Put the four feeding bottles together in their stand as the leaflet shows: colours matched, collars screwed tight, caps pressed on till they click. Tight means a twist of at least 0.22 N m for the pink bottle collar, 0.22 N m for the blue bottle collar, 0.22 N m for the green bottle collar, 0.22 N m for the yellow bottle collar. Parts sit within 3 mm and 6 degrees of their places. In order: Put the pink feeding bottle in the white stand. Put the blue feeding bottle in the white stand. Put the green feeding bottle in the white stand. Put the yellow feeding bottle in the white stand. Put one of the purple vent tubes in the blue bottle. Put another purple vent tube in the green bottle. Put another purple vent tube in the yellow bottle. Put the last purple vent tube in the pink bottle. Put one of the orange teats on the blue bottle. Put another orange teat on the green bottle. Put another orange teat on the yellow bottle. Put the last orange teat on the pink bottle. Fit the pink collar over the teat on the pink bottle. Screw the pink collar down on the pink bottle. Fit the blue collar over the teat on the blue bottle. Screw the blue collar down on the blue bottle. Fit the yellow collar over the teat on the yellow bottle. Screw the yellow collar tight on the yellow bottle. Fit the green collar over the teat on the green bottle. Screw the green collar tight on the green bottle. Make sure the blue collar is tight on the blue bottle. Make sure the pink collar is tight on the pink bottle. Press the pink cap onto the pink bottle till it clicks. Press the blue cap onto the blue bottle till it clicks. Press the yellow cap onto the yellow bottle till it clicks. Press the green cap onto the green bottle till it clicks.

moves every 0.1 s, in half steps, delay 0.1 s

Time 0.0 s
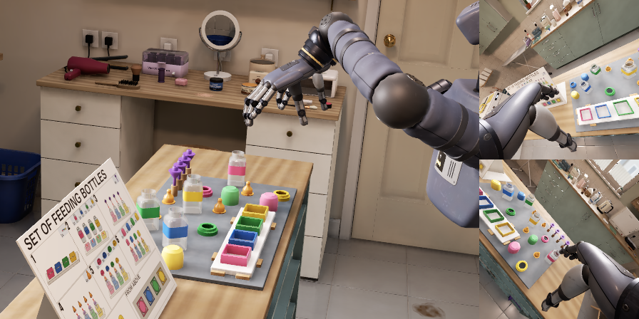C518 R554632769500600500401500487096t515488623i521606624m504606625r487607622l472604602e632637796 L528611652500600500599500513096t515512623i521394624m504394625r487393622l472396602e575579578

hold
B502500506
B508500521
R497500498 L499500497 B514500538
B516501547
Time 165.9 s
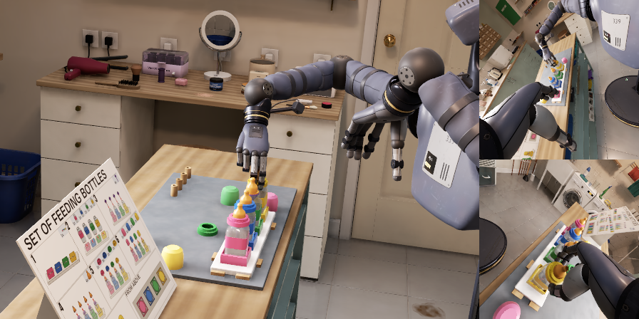C518 R524666709500600500483500401043t512517624i524575625m506575625r490541558l479540553e582612787 L572611589500600500536500407096t515512623i521394624m504394625r487393622l472396602e627607523

R500502500499556502500
R497500501500536500500t510520497i498491499r500501499l500501499
R497500501500514500500t514520497m499489497r500501499
hold
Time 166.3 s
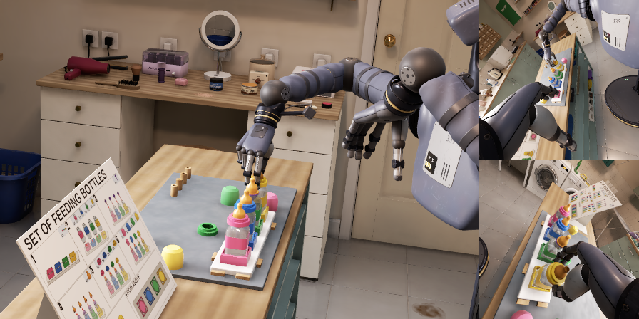C518 R524666709499600500458499409041t508518624i525574626m506574625r490542556l478542551e587613789 L572611589500600500536500407096t515512623i521394624m504394625r487393622l472396602e627607523

Rt514520496i497489498r499501499
R503500499500506500500
R502500501500522500500t514520496m500491497
R502500501500536500500
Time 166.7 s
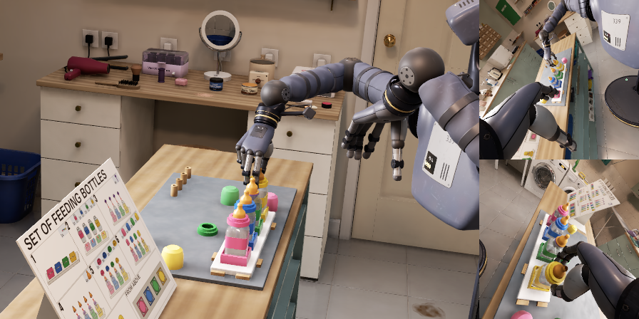C518 R524666709499600500452499412041t509518624i525575626m506573625r490543556l478542551e587613789 L572611589500600500536500407096t515512623i521394624m504394625r487393622l472396602e627607523

R503500499500526500500
Rt514520496i497488497m500494498
R504502498500504500500
hold
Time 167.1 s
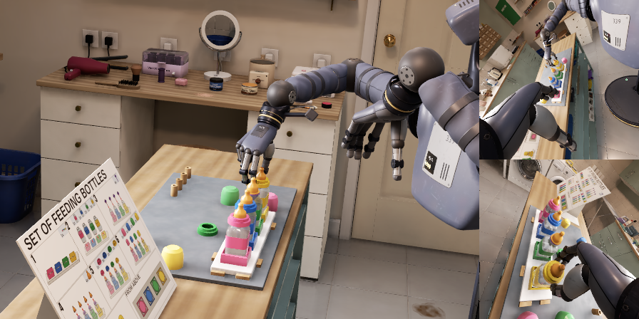C518 R524666709499600500443499418039t510519624i524575625m506571624r489543556l478542551e589614790 L572611589500600500536500407096t515512623i521394624m504394625r487393622l472396602e627607523

hold
R504500498501522498500t515520496m499496500
R505502496500538500500
R504502493498528499500
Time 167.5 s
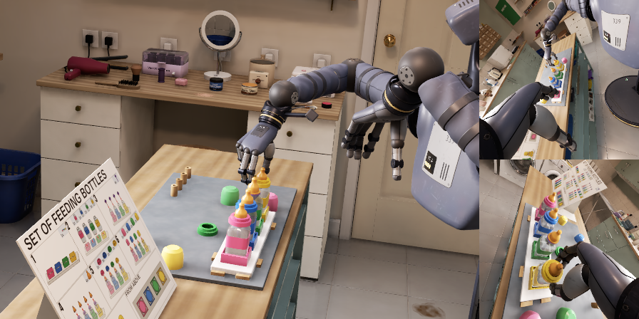C518 R524666710499600500432500427036t513520624i522574625m505567624r489543556l478542551e589614790 L572611589500600500535500407096t515512623i521394624m504394625r487393622l472396602e627607523

R504502493498510499500t513517496m501498499
hold
hold
Ri499488498
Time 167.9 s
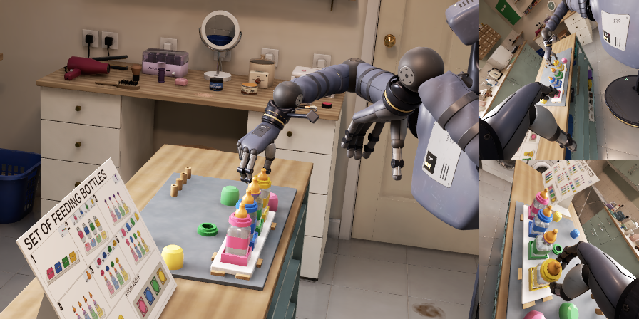C518 R524666710500600500429500430034t514521623i522574625m506566623r489543556l478542551e589614790 L572611589500600500535500407096t515512623i521394624m504394625r487393622l472396602e627607523

hold
Rt508511499i499492499
R504504493500498500500t502502500i500498500
R504504493500494500500t500499500i500501500m500501500
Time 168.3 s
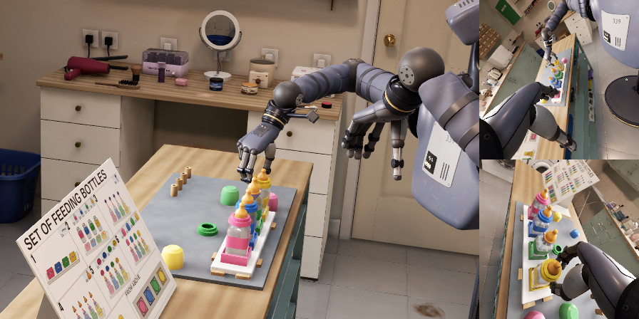C518 R524666709499600500430500429035t513521624i523575625m506566623r489543556l478542551e589614790 L572611589500600500536500407096t515512623i521394624m504394625r487393622l472396602e627607523

R505504496498482499500t501498500i500502500m500503500
R504502498500466500500t501497500i500503500m500504501
R500500500500446500500t501495500i500505500m500508501r500500501l500500501
R499500502500432500500t501493500i500507500m500511501r500498504l500498504
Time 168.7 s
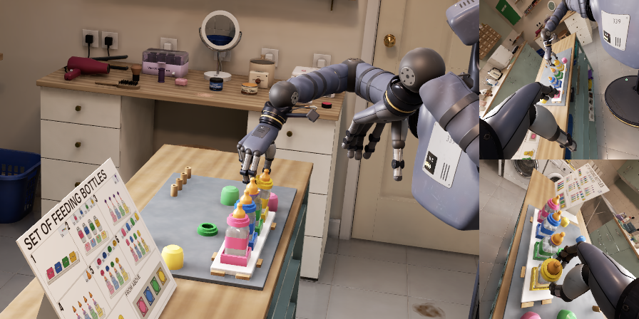C518 R524666709500600500450500413043t513517624i523579625m506571624r490543556l478542551e588614789 L572611589499600500536500407096t515512623i521394624m504394625r487393622l472396602e627607523

R498500499500428500500t501495501i501504500m500510501r500499503l500499503
R499500497500432500500t501506501i501495500m500497501r500498509l501498507
R500498500500450500500t501507501i501495500m500496501
R500498500500470500500t501506500i500495500m500496500e478488490 Le502500501
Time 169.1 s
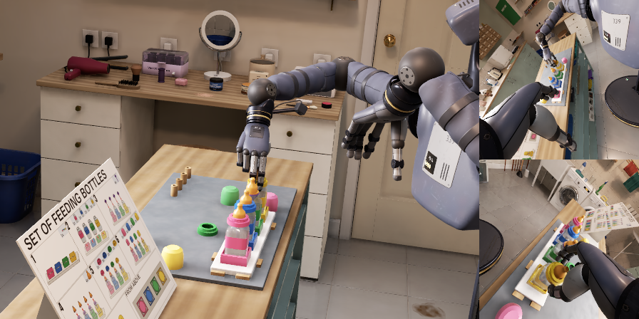C518 R524666709500600500495500400046t515516625i524578625m506577626r490540565l478539558e580612786 L572611589500600500536500407096t515512623i521394624m504394625r487393622l472396602e627607523

R500500500500486500500t500500499i500495500m500501500
Ri500495500
Rt500508499i500498500m500496499r500500499
Rt501521497i499494499m500490498r500500497l501501498
